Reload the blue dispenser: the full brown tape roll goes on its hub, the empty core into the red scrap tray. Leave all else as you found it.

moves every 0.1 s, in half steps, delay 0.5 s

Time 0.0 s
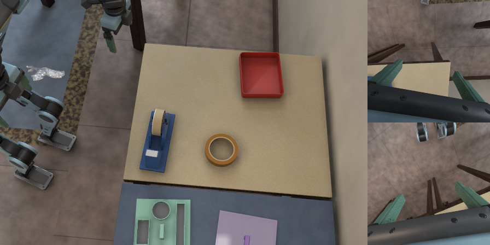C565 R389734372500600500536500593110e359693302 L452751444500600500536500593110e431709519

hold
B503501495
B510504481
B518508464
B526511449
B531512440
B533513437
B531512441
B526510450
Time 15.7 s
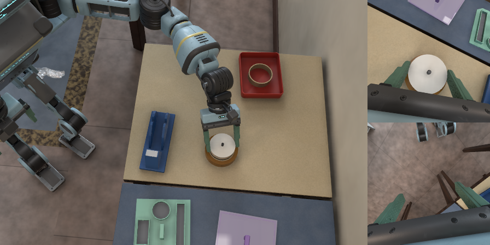C565 R392734351499600500563500578110e343693293 L531777357511577437401500483078e480731456

L500500500500500500531
hold
hold
hold
hold
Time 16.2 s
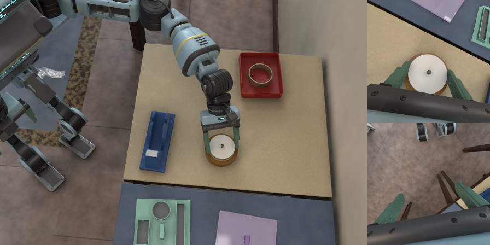C565 R392734351499600500563500578110e343693293 L531779357511577437401500483078e480732455

hold
L500508500
L499522502
L499532502
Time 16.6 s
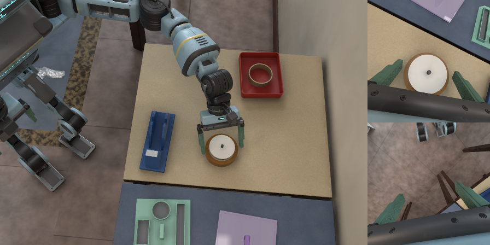C565 R392734351499600500563500578110e343693293 L531779357511577437401500483109e480732455

L499534502
L498526499
hold
hold
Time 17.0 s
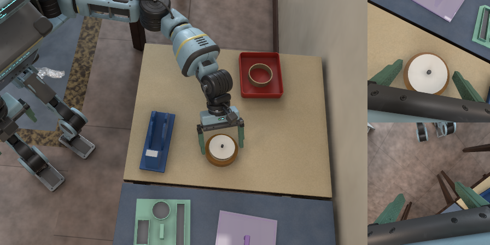C565 R392734351499600500563500578110e343693293 L531781357511577437401500483109e480733455

L500500500500500500485
hold
L500500500
hold
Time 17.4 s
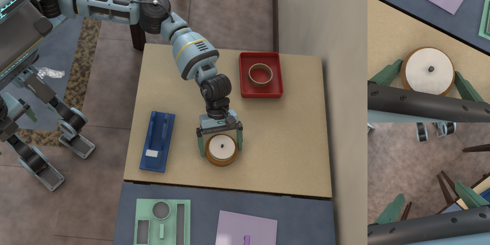C565 R392734351499600500563500578110e343693293 L531787358511577437401500483109e480736455

hold
L500500500500500500491
hold
hold
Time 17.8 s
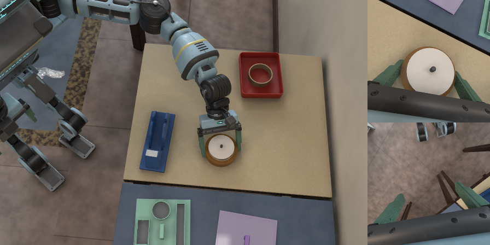C565 R392734351499600500563500578110e343693293 L531787358511577437401500483103e480736455

L500482500
L498462501500502500500
L491448504506508493500
L483448508514516487500
L477456510519520484500
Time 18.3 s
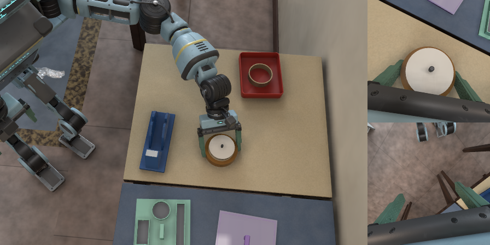C565 R392734351499600500563500578110e343693293 L531787358511577437401500483102e480736455

L475466510519522482500
L473474509520524480500
L472476511522524481500
L472478511522524481500
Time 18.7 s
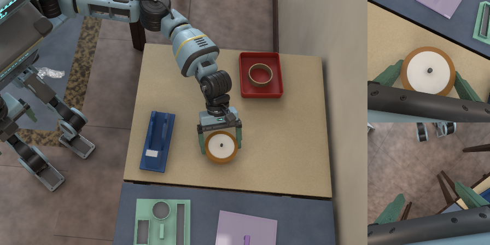C565 R392734351499600500563500578110e343693293 L530780358511578438401503486102e480733456

L472482511520524480500e499470504
L472484511520522480500e499470504
L472482511522522481500e496470499
L472484511522524481500
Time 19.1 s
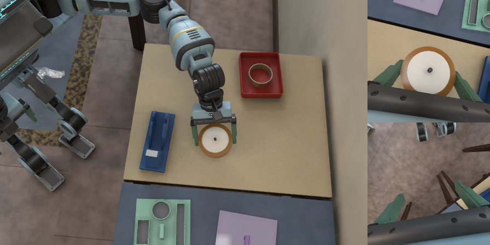C565 R392734351499600500563500578110e343693293 L524771361514585449402520506102e480724458

L475480508520524480500
L474490512522524481500
L473484509520524480500
L473484509520522480500
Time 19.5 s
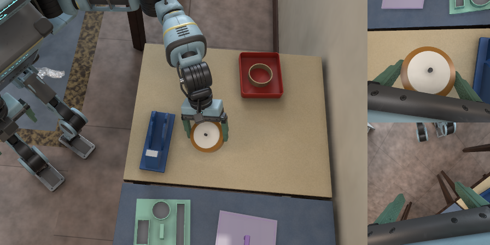C565 R392734351499600500563500578110e343694293 L519768363519589458408531525102e480719459

L472486511522522481500
L472484511522524481500
L473484509522524481500
L473484509520522480500
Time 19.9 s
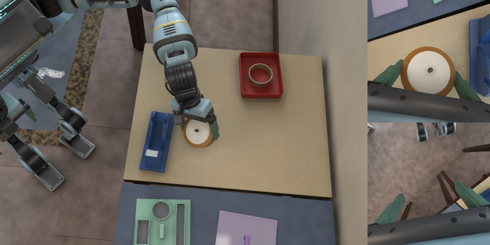C565 R392734351499600500563500578110e343693293 L513764366526591469420539547102e479714459

L474484512520522480500
L474484512522524481500
L473486509522524481500
L473486509520524480500e491472494
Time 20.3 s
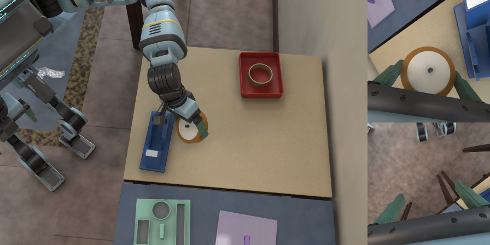C565 R392734351499600500563500578110e343693293 L507761368535591477437541566102e478709458

L473486509520522478500e491472496
L472486511522522481500
L472486511522522481500
L475486510520524480500
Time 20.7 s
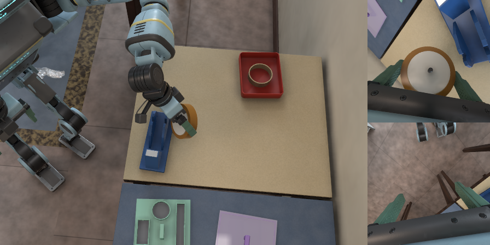C565 R392734351499600500563500578110e343693293 L501758371546587484457538582102e477705458

L473490509520524480500
L473490509520524480500
L475492510522522481500
L475496510520522480500
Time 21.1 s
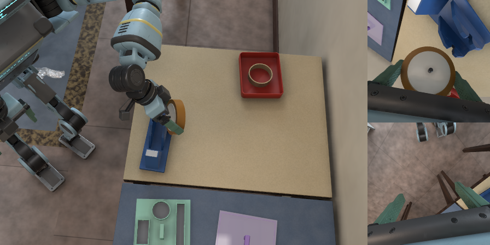C565 R392734351499600500563500578110e343693293 L494754374558580489480528594102e475699456

L475502508517520482500
L481510508514514487500
L489512503510510492500
L495510503
